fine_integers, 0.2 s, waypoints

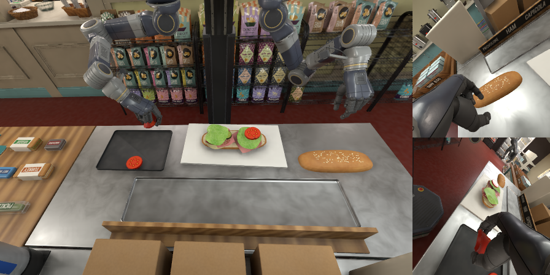R 388 -279 100, 3 0 -100, 7 100 1, 42, tips 16 20 124, 23 76 125, 6 77 125, -10 41 62, -21 39 56. L 402 425 156, 0 0 -100, -100 -9 0, 18, tips 15 -24 124, 15 -69 125, 6 -43 74, -10 -40 66, -21 -39 60. Base. Camera 941 6 617, -67 -7 -74, -5 100 -5
38760,-27860,10012,1113,31050,68,4181,1552,1965,12394,2316,7561,12493,646,7731,12536,-956,4068,6200,-2083,3926,5564,40242,42473,15640,23130,-21203,37,1752,1480,-2382,12404,1515,-6940,12507,621,-4328,7401,-981,-4049,6567,-2142,-3877,5951,0,0,0

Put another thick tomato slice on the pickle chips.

39149,-23510,11369,986,31330,142,2681,1552,2165,12394,2306,7510,12488,647,7354,12441,-959,4073,5962,-2030,4029,5415,40260,42482,15613,22980,-21365,19,1696,1485,-2392,12405,1474,-6971,12500,611,-4345,7430,-984,-4042,6544,-2094,-3894,5971,-38,-39,0
